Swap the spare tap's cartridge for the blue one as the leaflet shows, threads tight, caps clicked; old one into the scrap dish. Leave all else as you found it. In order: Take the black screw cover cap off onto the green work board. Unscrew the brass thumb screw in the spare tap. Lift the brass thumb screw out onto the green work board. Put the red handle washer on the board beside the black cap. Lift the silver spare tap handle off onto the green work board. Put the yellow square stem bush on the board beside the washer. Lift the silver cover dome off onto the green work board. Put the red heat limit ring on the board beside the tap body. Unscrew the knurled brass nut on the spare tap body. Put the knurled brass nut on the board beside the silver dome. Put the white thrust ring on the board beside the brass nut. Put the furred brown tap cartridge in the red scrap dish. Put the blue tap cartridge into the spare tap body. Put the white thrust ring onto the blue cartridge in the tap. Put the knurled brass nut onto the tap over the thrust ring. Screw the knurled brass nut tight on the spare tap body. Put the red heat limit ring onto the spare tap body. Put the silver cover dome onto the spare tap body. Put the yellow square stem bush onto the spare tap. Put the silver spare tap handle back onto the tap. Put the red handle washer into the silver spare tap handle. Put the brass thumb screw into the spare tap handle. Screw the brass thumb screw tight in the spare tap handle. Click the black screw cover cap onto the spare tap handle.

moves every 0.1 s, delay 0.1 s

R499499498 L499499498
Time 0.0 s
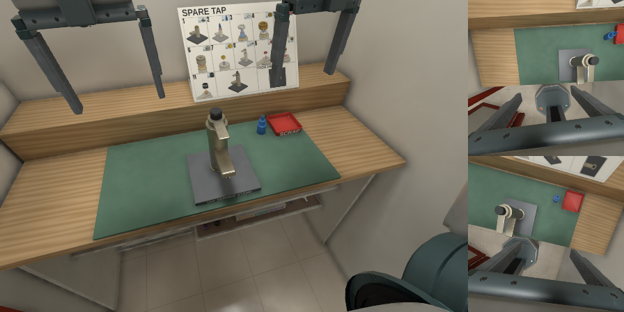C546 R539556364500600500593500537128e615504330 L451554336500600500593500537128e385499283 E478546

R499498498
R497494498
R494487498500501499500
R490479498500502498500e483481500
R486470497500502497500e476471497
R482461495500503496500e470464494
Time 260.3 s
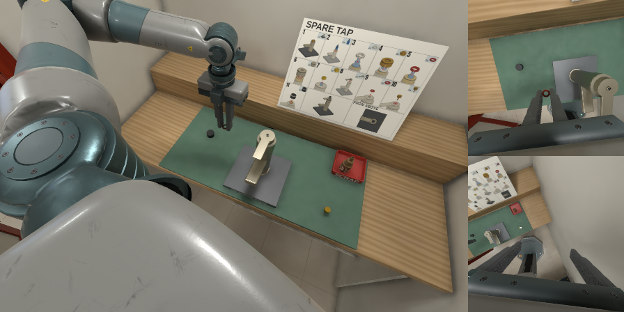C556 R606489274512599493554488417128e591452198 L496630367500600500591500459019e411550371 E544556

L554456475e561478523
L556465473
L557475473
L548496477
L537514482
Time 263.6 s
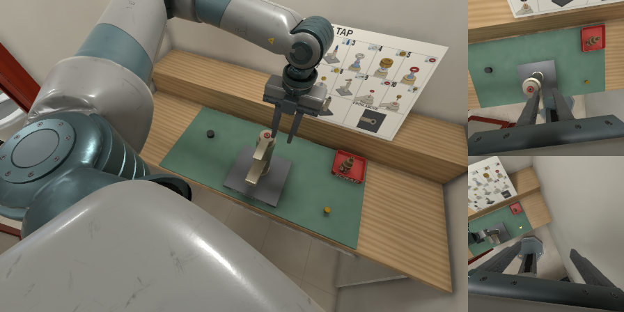C556 R606489273512599493554488417128e590452198 L539621344500600500591500458034e469544384 E544556

L547531461e569519490
L545533462e565523488
L543537463e560525485
L543540465e557529482
L541544467
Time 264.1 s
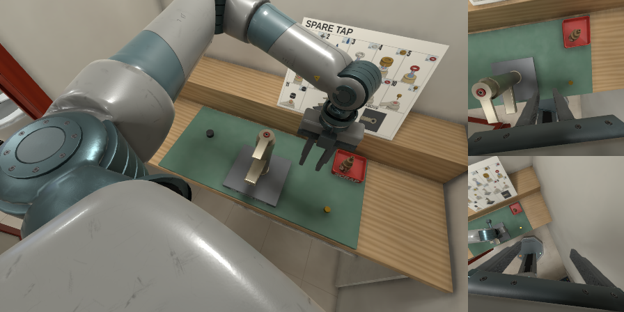C556 R606489273512599493554488417128e590452198 L557633330499600500591501459034e491549380 E544556

L539547468
L535550471
L530552475
L523550481
L516546487
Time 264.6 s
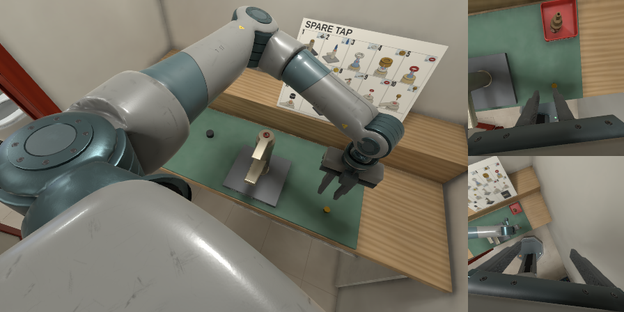C556 R606489273512599493554488417128e590452198 L573653317499600500591501458034e511564371 E544556

L509536492
L504526496
L501515499
hold
hold
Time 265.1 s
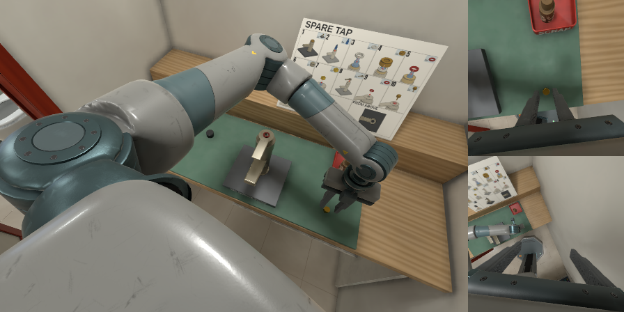C556 R606489273512599493554488417128e590452198 L577668314500600500591500459034e516574366 E544556

hold
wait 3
L498499500
hold
L498499500
hold
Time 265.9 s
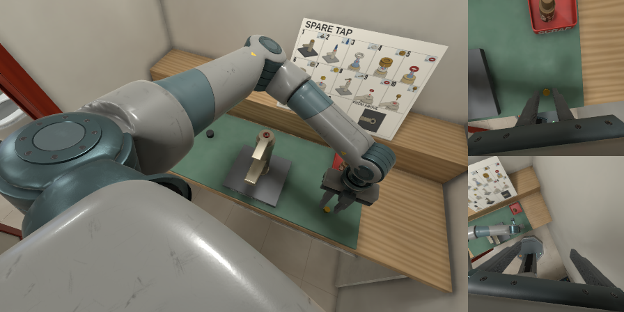C556 R606489273512599493554488417128e590452198 L577668314500600500591500458034e516575366 E544556

hold
L499504499
L499509499
L498512499
L499511500
hold
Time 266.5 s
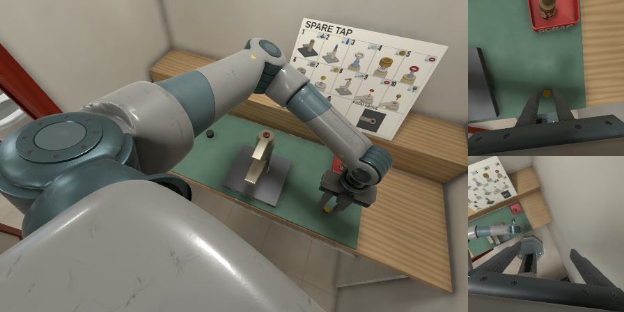C556 R606489273512599493554488417128e590452198 L577671314500600500591500458034e515576366 E544556

hold
L499500499
L499500499500500500465
hold
hold
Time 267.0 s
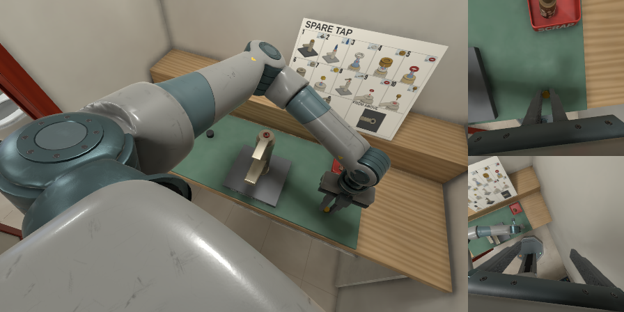C556 R606489273512599493554488417128e590452198 L577673314500600500591500458018e515577365 E544556

L499499499
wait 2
L499490499
L498480500500496500500
L495465503500477500500e495482508
L491454506500455500500e489479512
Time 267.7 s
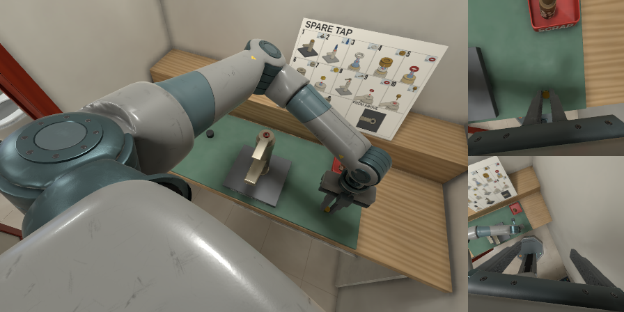C556 R606489273512599493554488417128e590452198 L577670314500600500591500459018e515576366 E544556

L485447511500438500500
L479445516500430500500
L473446520500426501500
L468448523500425501500
L466450525500425501500e460479520
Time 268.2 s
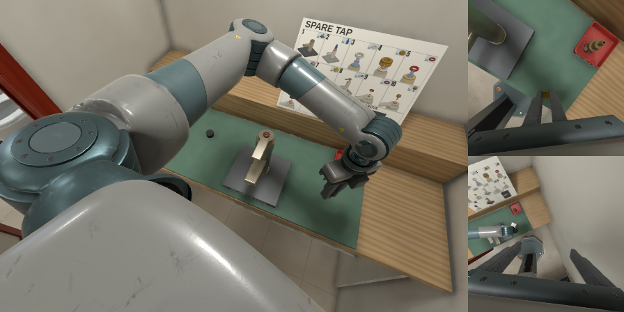C556 R606489273512599493554488417128e590452198 L571650319501600500592499539018e507568372 E544556

L464453527500425501500e457478519
L462455528500425501500e455478517
L461457529500425500500e450480516
L459459530500425500500e447481514
L458461532500425501500e446479512
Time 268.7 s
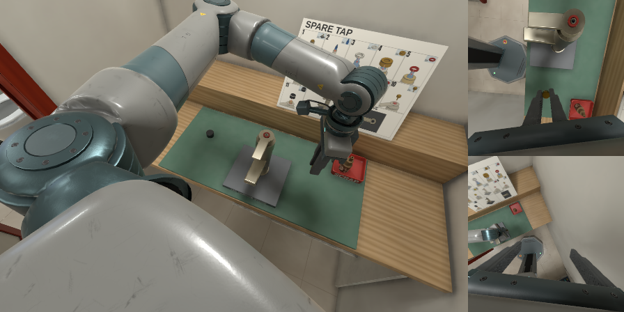C556 R606489273512599493554488417128e590452198 L556631330501600500509500600018e488559380 E544556

L456464533500425501500
L455467533500425501500
L455472534500425501500
L455478534500425501500e441487500
L460490530500425501500e448493498
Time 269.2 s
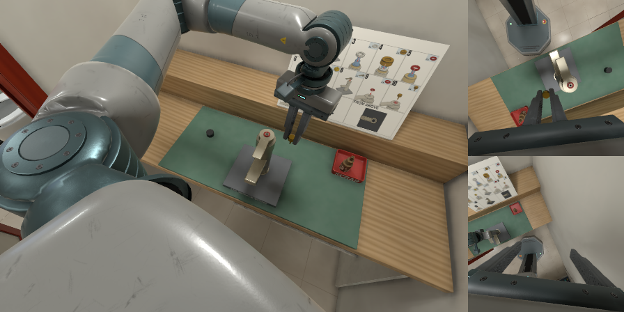C556 R606488273512599494554488417128e590452198 L539615344501600500416501554018e463551384 E544556

L467501524500425501500e457498497
L478511515500426501500e473505497
L489514507500429501500e488507498
L496510502501447501500
L500505499501470500500
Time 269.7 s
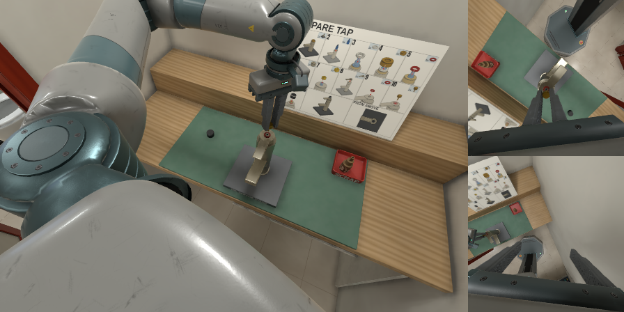C556 R606489274512599493554488417128e591452198 L526616354500600500412500452018e447550383 E544556

hold
hold
hold
hold
L500499499
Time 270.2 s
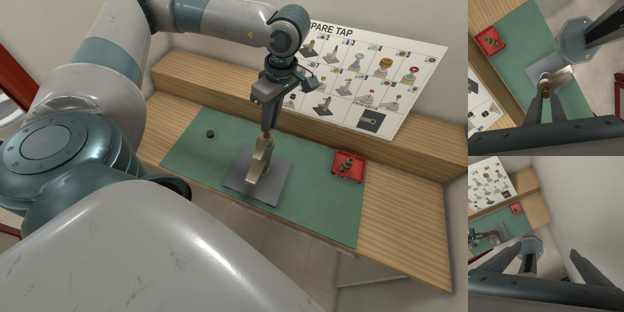C556 R606489273512599493554488417128e590452198 L526618354500600500428500431018e446552383 E544556

hold
hold
L501499498
hold
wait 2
L500504499500495500500
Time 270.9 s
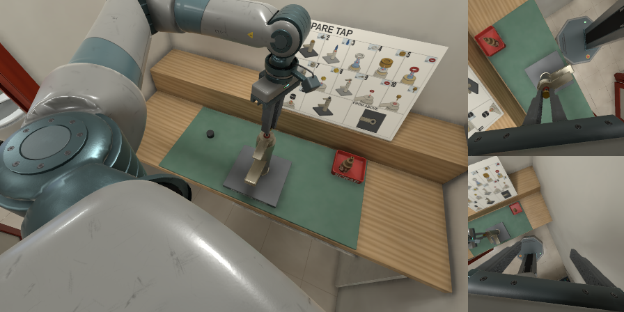C556 R606489273512599493554488417128e590452198 L526618354500600500428500431018e447552383 E544556

L500508499500492500500
L500511498500492500500
L500510498
hold
hold
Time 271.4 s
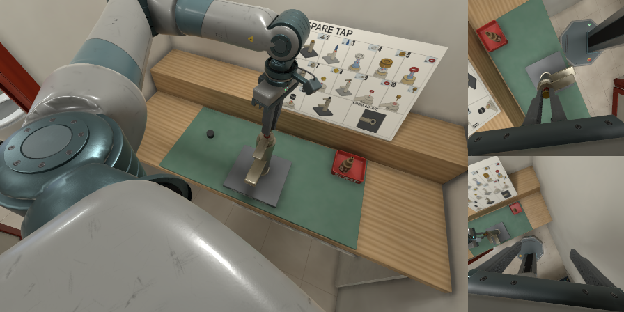C556 R606489273512599493554488417128e591452198 L527621354500600501434501425018e447553383 E544556

hold
L500499499
hold
hold
L500501499
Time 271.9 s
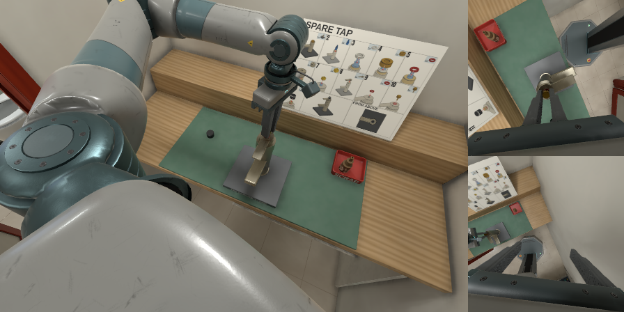C556 R606489273512599493554488417128e591452198 L526622354500600500434500425018e447554383 E544556

L500504499
hold
hold
hold
L500500499500523500500
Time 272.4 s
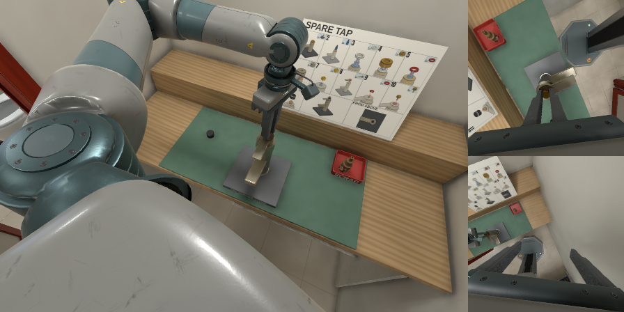C556 R606489274512599493554488417128e591452198 L526624354500600500434500425018e447555383 E544556

L500500499500547500500
L500500499500565500500e500498501
Re501503504 L500500499500571500500
L500500499500573500500
L500500499500573500500
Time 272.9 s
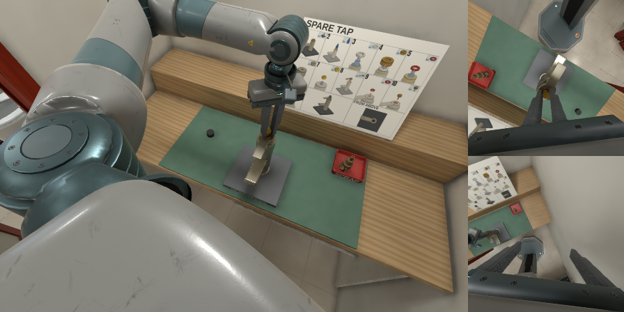C556 R606488274512599494554488417128e591452198 L526622354500600500401500487018e447553383 E544556

L501500500500573500500
L501500500500573500500
L501500499500574500500e500498501
L501500499500574499500
L502500499500574499500
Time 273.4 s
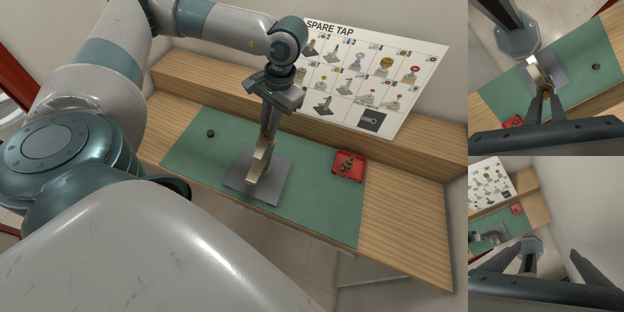C556 R606488274512599493554488417128e591452198 L526623354500600500440500580018e447553383 E544556

L502500499500574499500e500498500
L502500498500573499500
L502500498500573499500
L502500498500573500500
L502500498500574500500e503500500
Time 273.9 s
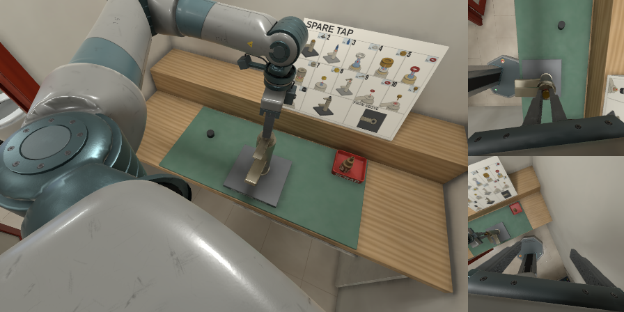C556 R606489274512599493554488417128e591452198 L526623354500600500539500592018e447552383 E544556

L502500497500574500500
L502500497499574500500e500497501
L502500497499574500500
L501500497499574500500
L501500496500574500500e502500500
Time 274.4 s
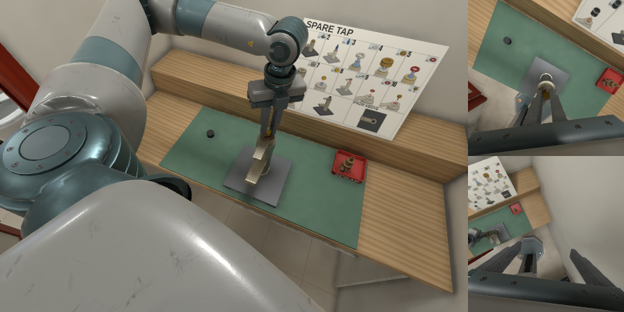C556 R606489273512599493554488417128e591452198 L526623354500600501599500511018e447552383 E544556

L501500496500573500500e503499500
L500500496500573500500e503496500
L500501496500574500500
L500501497500574500500
L500501497500574501500
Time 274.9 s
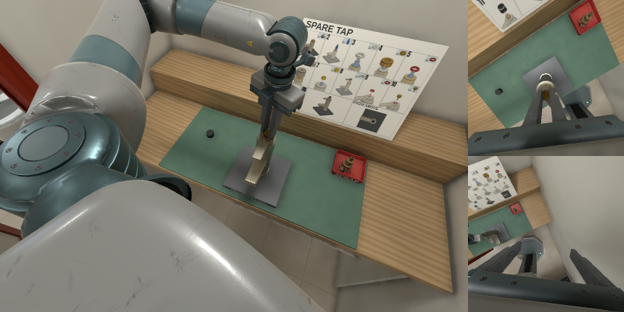C556 R606489273512599493554488417128e591452198 L526623354501600501559500419018e447551383 E544556

L499501497500573501500e503498501
L499501497500557500500
L499501498500534500500
hold
hold
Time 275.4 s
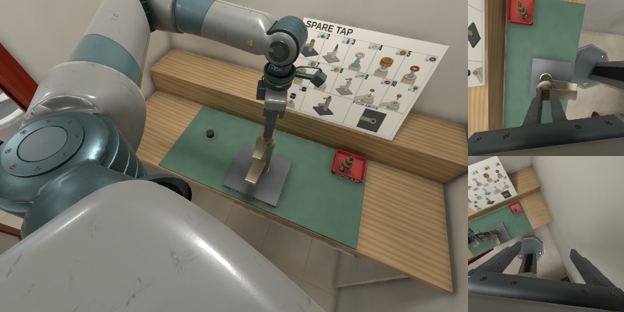C556 R606489273512599493554488417128e590452198 L526623354500600500482500402018e447550383 E544556

hold
hold
L499501498500500501514
hold
hold
hold
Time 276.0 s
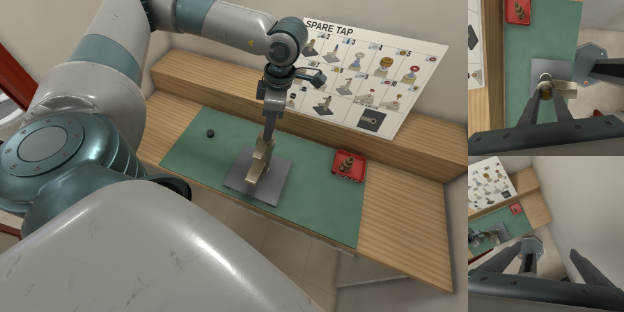C556 R606489273512599493554488417128e590452198 L526623354500600500480500402032e447550383 E544556

L500498498500493500500
L500498498500472500500
L500498499501450500500
L500499499501435500500
L500499499500429500500e501501500
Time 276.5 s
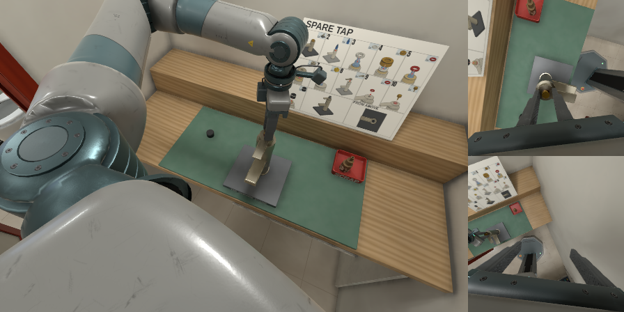C556 R606489273512599493554488417128e590452198 L526623354500600500506500400032e447551383 E544556

L500499499500427499500
L500499499500426500500
L500499498500426500500
L500499498500426500500e502502500
L500499498500426500500
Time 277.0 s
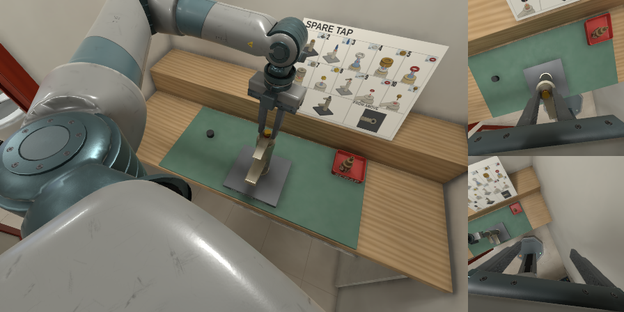C556 R606489273512599493554488417128e591452198 L526623354500600500589500455032e447552383 E544556

L499499499500427500500
L499499499500427500500e501500500
L499499499500427500500
L500498499500426500500
L500499498500426500500
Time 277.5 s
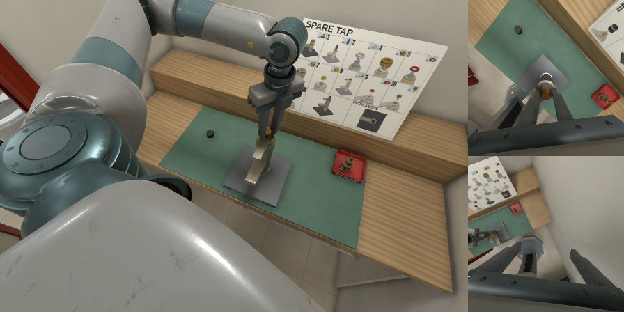C556 R606489273512599493554488417128e590452198 L526623354500600500583500556032e447552383 E544556

L500499498500426500500e501502500
L500499499501426500500
L500498499501427500500
L500499499500427500500e501500500
L500499498500427500500
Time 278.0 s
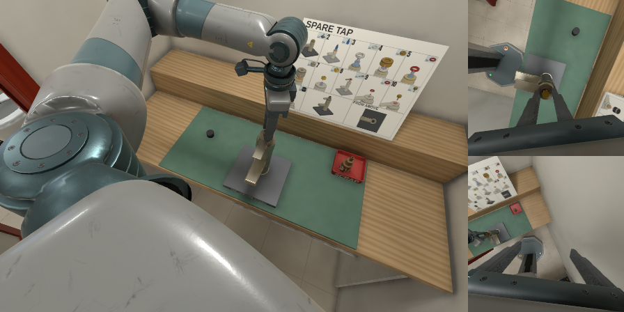C556 R606489273512599493554488417128e590452198 L526623354500600500491500600032e447553383 E544556

L499499498500426500500
L499499499500426500500
L500499499500426500500e501502500
L500499499500432500500
L500499498500452500500
